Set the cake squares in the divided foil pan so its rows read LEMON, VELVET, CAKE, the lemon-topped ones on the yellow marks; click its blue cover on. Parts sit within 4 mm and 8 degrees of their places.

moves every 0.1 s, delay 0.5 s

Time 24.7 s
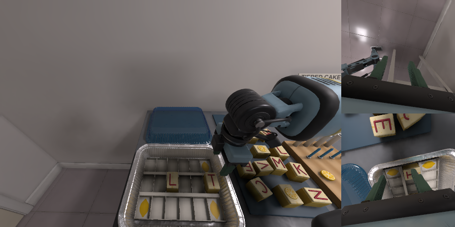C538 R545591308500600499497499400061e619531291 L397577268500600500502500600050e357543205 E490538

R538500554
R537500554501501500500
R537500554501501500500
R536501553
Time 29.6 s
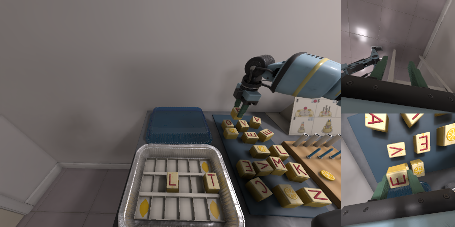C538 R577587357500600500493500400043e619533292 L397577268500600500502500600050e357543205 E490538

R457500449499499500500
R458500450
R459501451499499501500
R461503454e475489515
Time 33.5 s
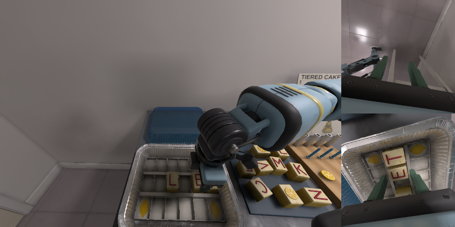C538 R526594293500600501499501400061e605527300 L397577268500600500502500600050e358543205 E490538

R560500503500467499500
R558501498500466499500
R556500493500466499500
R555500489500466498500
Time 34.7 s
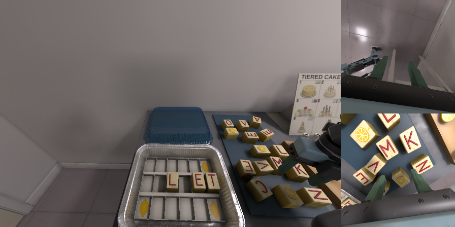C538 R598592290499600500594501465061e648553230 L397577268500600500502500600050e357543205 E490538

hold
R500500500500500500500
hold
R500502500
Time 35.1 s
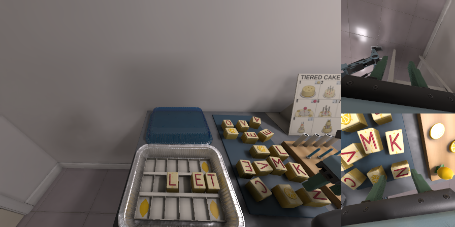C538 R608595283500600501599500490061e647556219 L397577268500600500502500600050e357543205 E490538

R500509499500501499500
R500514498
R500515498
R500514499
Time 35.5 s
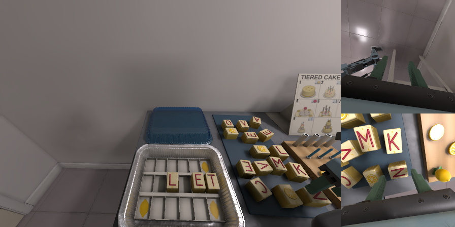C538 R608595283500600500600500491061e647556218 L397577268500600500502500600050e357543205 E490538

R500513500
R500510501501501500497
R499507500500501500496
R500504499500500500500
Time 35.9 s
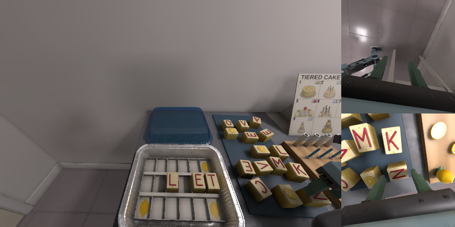C538 R608600282501600500600499490061e647556217 L397577268500600500502500600050e357543205 E490538

R500501500500500500497
hold
hold
R500500500500500500497
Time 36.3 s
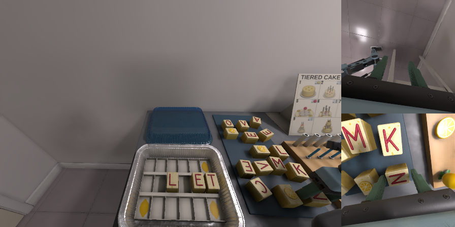C538 R608605282501600500599499489057e647555216 L397577268500600500502500600050e357543205 E490538

hold
R500500500500500500497
hold
hold
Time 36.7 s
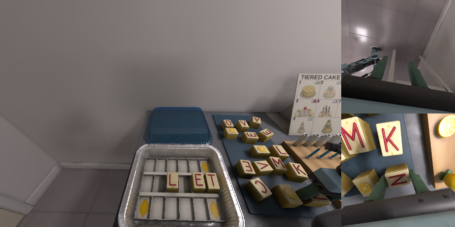C538 R608605282501600500599499489054e647555216 L397577268500600500502500600050e357543205 E490538

hold
R500500500500500500497
R500500500500500500496
hold
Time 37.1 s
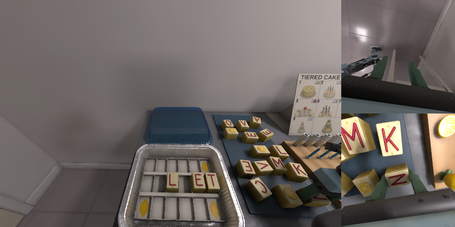C538 R608605282501600500599499489048e647555216 L397577268500600500502500600050e357543205 E490538

hold
R500494501500499501500e500504500
R500486501e500504502
R500476500e501501503
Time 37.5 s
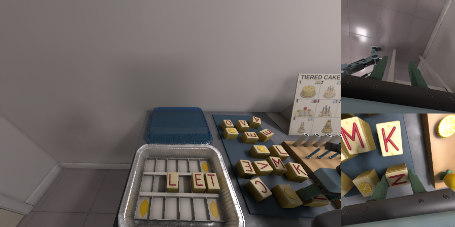C538 R608605282501600500599499489045e647555216 L397577268500600500502500600050e357543205 E490538

R498470501e502493508
R489467508500501500500e504487522
R478470516500504500500
R463480523500508500500
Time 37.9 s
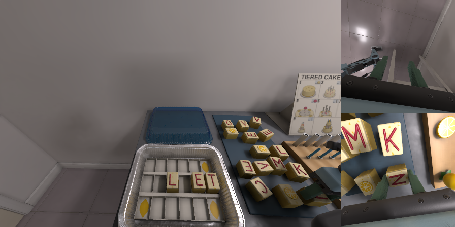C538 R608602282500600500600500490044e647556216 L397577268500600500502500600050e357543205 E490538

R452491526500513500500
R445498523500519500500
R442500519500524500500
R441500513500528501500
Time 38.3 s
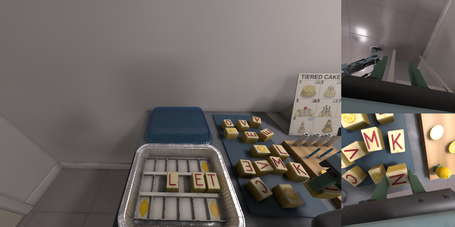C538 R603589286500600501599500488044e648551226 L397577268500600500502500600050e357543205 E490538

R442500508501532501500e472483560
R441500508501535501500e466482559
R440500511500536501500e458484559
R441501514500536501500e454487554
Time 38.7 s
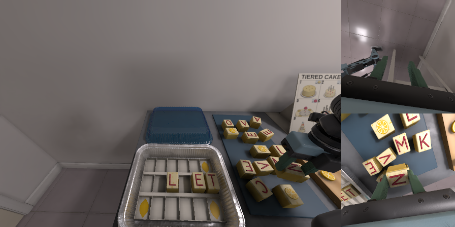C538 R581586296501600500593499462044e644543255 L397577268500600500502500600050e357543205 E490538

R443500517500536501500e450486547
R449503516500533501500e454489537
R456505514501529500500
R466509512501523500500
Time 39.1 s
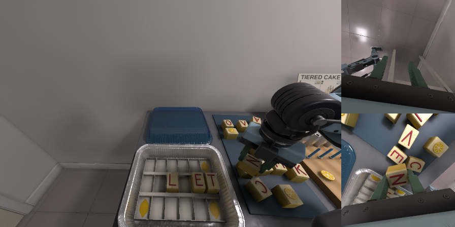C538 R555586300501600500563500422044e629536282 L397577268500600500502500600050e357543205 E490538

R474511509501518501500
R482511506500513501500
R489508504500508501500
R495504503
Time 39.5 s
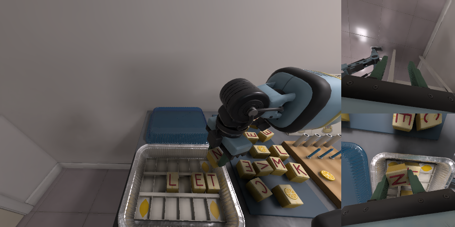C538 R533588307501600500519500402044e609532299 L397577268500600500502500600050e357543205 E490538

hold
R500500500
hold
R500501500
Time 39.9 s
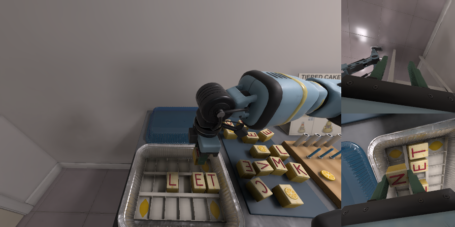C538 R524592309500600500499500400044e600533304 L397577268500600500502500600050e357543205 E490538

R500506500
R500513499
R500517499
R500518500500501500500
R500517500
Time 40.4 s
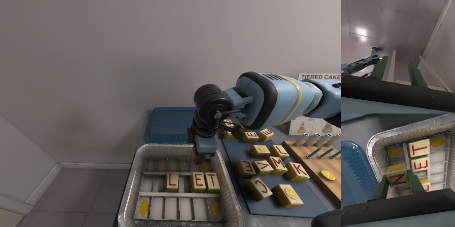C538 R524592310500600500498500400044e600533304 L397577268500600500502500600050e357543205 E490538

R500515500
R500512500
R500510500e500501500
R500507500
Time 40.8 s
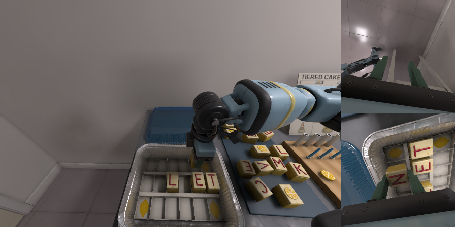C538 R524599310500600500498500400044e600537305 L397577268500600500502500600050e357543205 E490538

R500505500500500500510
hold
hold
hold
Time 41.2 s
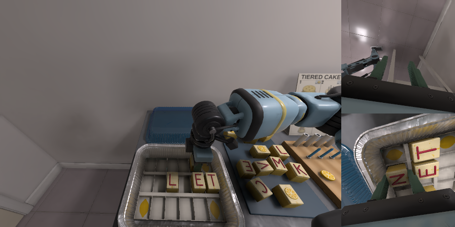C538 R524606310500600500497500400044e600540305 L397578268500600500502500600050e357543205 E490538

hold
hold
R500493500
R500485500
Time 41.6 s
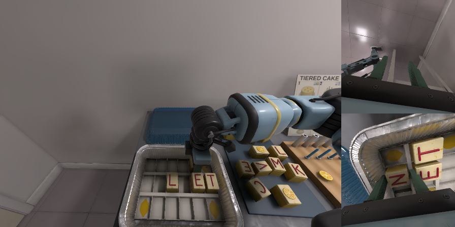C538 R524608310500600500497500400054e599541305 L397579269500600500502500600050e357543205 E490538

R502476501
R506471502500500500506
R521474508500502500500
R536482514500504500500
R549490519500507500500e538499475
R555497521500510500500e540502471
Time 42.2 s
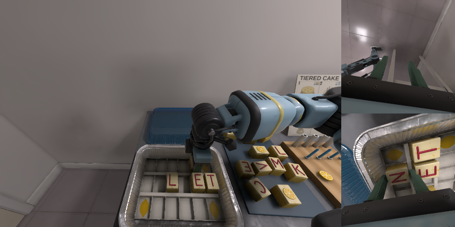C538 R524603310500600500497500400054e600539305 L397579269500600500502500600050e357543205 E490538

R557500522500514500500e538504469
R557500522500518500500
R557500522500522499500
R557500522500525499500
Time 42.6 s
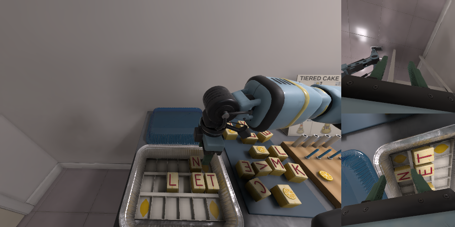C538 R535593314500600500493500400060e613536297 L397579269500600500502500600050e357543205 E490538

R557500522500528500500
R557500522500530500500
R556500522500529500500e513502483
R555500522500527499500e509501487
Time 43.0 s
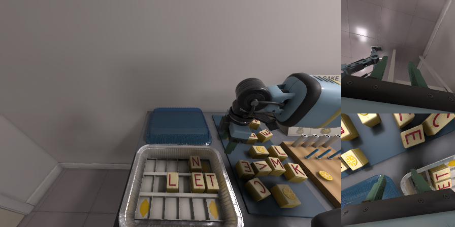C538 R560593324500600500470500405060e628539284 L397579269500600500502500600050e357543205 E490538

R550501520500523499500e507501491
R543503517500519500500e505502494
R534505514501515500500e503502496
R527507510501512499500e502502498
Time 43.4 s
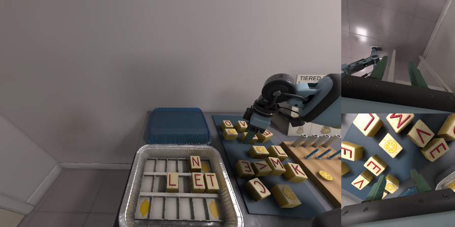C538 R585593333500600500433499426060e635541274 L397579269500600500502500600050e357543205 E490538

R518506507500508499500e500501500
R511504505500505500500
R505503503
R502501501
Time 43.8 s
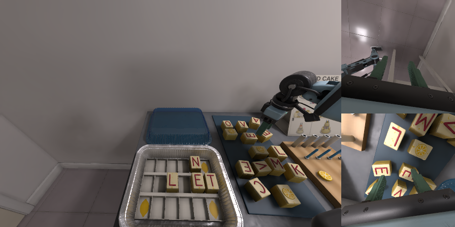C538 R605594341499600499413499451060e637542271 L397579269500600500502500600050e357543205 E490538

hold
hold
R499507500
R499514501
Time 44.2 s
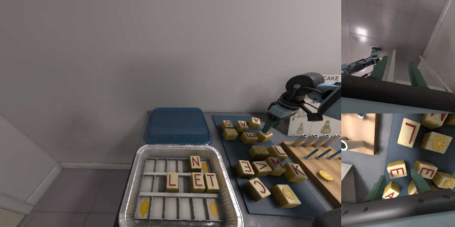C538 R613596344500600500408500461060e637542271 L397579269500600500502500600050e357543205 E490538

R499517501
R499516501
R499514500
R500511500501500500497
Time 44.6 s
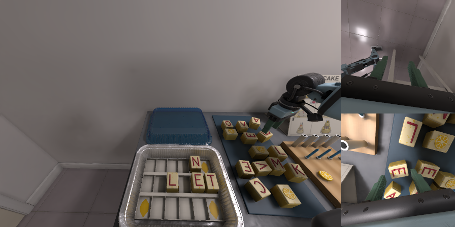C538 R613598344500600500408500461060e637542271 L397579269500600500502500600050e357543205 E490538

R500508500
R500505500500500500497
R500502500
hold
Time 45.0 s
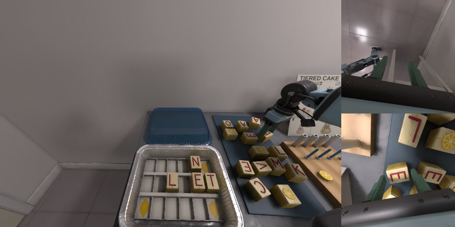C538 R612604344500600500408500461060e637544272 L397579269500600500502500600050e357543205 E490538

R500500500500500500497
R500500500
R500500500500500500497
hold
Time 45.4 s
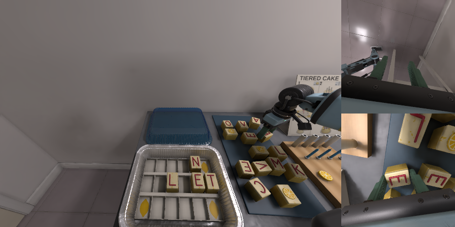C538 R612607344500600500408500461054e637545272 L397579269500600500502500600050e357543205 E490538

hold
R500500500500501500497
hold
hold
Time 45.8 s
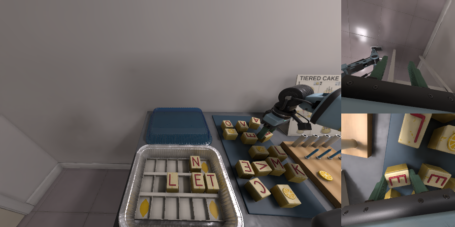C538 R612607344500600500408500461049e637545272 L397579269500600500502500600050e357543205 E490538

hold
R500493500500499500497
R500484500500499500496
R500474500
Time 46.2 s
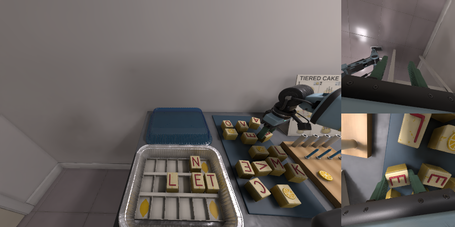C538 R612607344500600500408500462046e637545272 L397579269500600500502500600050e357543205 E490538

R499468498500499500500
R490467495500492500500
R480472491500483499500
R470481488500473499500e498492502 Le500501500
R464491486499466500500
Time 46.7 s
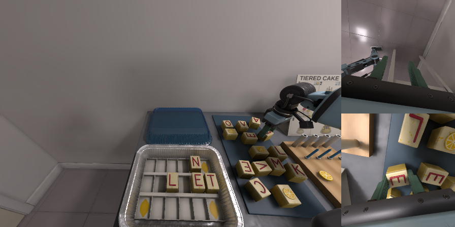C538 R612602344500600500408500461043e637544271 L397579269500600500502500600050e357543205 E490538

R462497485499463500500
R462500484500463500500
R462500484500462500500
R461500484499462500500
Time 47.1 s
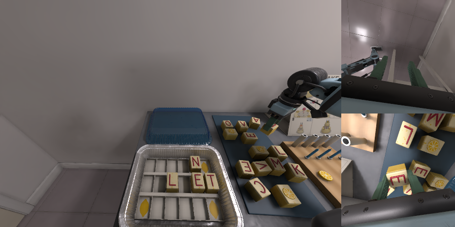C538 R607589342501600501416501446043e637541271 L397579269500600500502500600050e357543205 E490538

R461500484499463500500e492495511
R462500484500463500500e491494512
R462500484500463500500e489494514
R461500484499463500500
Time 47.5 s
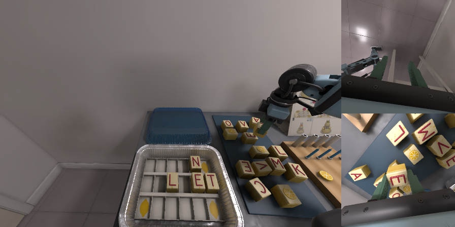C538 R590588335500600501458501409043e635540274 L397579269500600500502500600050e357543205 E490538

R462500485499463500500
R462500484500463501500
R462500484500462501500
R461500484500462500500e479493520
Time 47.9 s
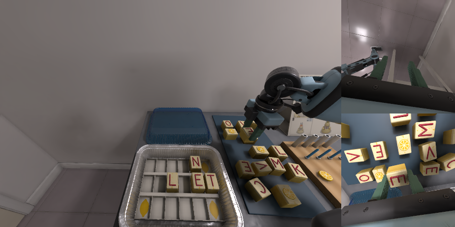C538 R573588328501600501513501401043e631538280 L397579269500600500502500600050e357543205 E490538

R461500484500463500500
R462500484500463500500
R462500484499463500500
R462500484499463500500
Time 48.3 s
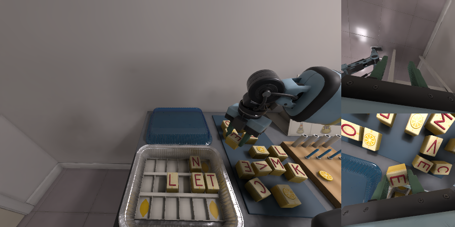C538 R556588321500600501565500424043e624537288 L397579269500600500502500600050e357543205 E490538

R462500485500463500500e468495519
R461500484500462500500
R461499484500462500500
R462500484500463500500
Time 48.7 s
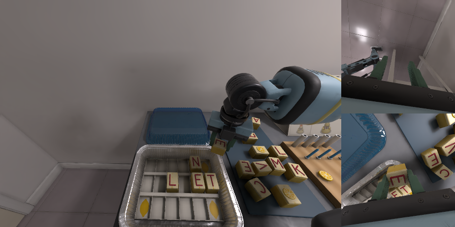C538 R540588314500600500596500471043e612535297 L397579269500600500502500600050e357543205 E490538

R462500484500463500500
R462501484500463500500e461500512
R462502485500463500500e461499509
R463505485500462500500e460501507
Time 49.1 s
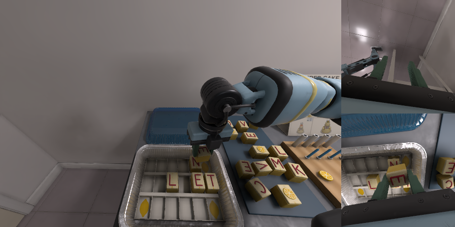C538 R523588307500600500596500527043e597533305 L397578268500600500502500600050e357543205 E490538

R468509487499462500500
R474511489499464500500
R482511493500469501500
R489508496500477501500
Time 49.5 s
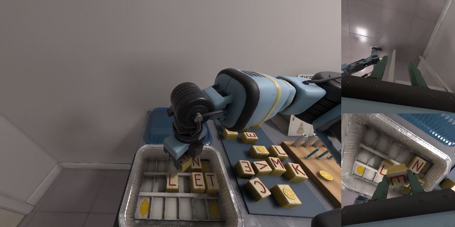C538 R506588301500600500567500574043e580534311 L397579269500600500502500600050e357543205 E490538

R495504498500487500500
hold
hold
hold
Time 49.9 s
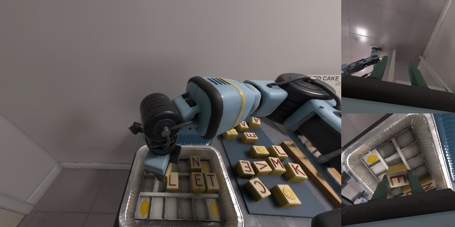C538 R493592295501600499518501598043e567537312 L397579269500600500502500600050e357543205 E490538

R501507500
R501514499
R501518499501501501500
R500519500
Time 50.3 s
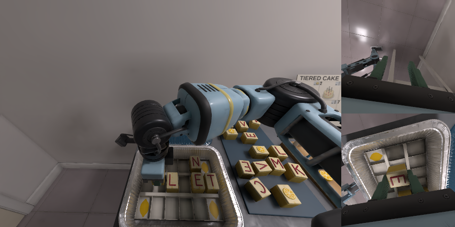C538 R491594295500600499502501600043e565538313 L397579269500600500502500600050e357543205 E490538

R500517500
R500515500e499505500
R500511500
R500509500
